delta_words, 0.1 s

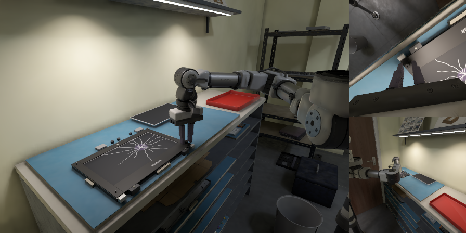R 35 334 627, 0 100 0, -87 0 -49, 21. Base. Camera 376, -1 36 93, 100 2 0

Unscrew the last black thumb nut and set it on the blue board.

R right 0 cw 32
